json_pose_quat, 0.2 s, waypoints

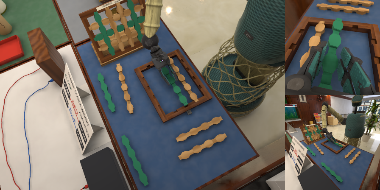R 663 -19 66, -10 76 -64, 97 -5 -22, 33. Camera 978 395 1036, -13 -39 -91, -88 47 -7
{"arm": {"position": [0.663, -0.019, 0.066], "rotation": [0.357, -0.687, -0.589, -0.231], "gripper": 0.033}}

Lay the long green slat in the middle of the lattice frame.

{"arm": {"position": [0.663, -0.019, 0.059], "gripper": 0.023}}
